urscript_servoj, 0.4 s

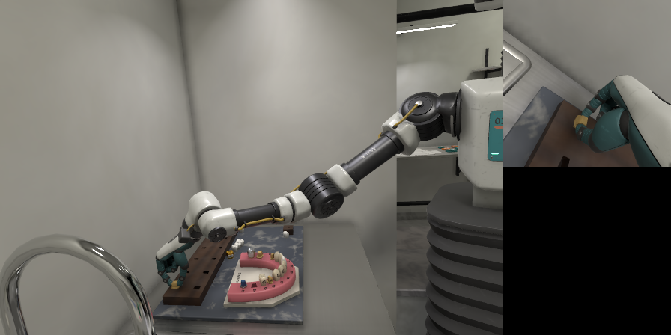R joints 37 40 49 8 -63 40, 499 -671 53, 0 0 -100, 50 -86 0, 3, tips 16 34 123, 16 60 124, 7 44 71, -10 40 63, -21 40 57. Torso joints 441. Base. Camera 898 -17 486, -74 -64 -19, -64 76 -9
servoj([0.6431, 0.6909, 0.8590, 0.1331, -1.1000, 0.7020])
rq_move(248)
set_thumb([0.016, 0.034, 0.123])
set_index([0.016, 0.060, 0.124])
set_middle([0.007, 0.044, 0.071])
set_ring([-0.010, 0.040, 0.063])
set_little([-0.021, 0.040, 0.057])
set_torso([0.441])
set_base([0.000, 0.000, 0.0000])

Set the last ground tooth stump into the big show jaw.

servoj([0.6407, 0.7053, 0.9150, 0.1435, -1.1569, 0.7057])
rq_move(255)
set_thumb([0.016, 0.042, 0.121])
set_index([0.017, 0.050, 0.122])
set_middle([0.007, 0.044, 0.066])
set_ring([-0.010, 0.040, 0.059])
set_little([-0.021, 0.040, 0.054])
set_base([0.000, 0.000, 0.0006])
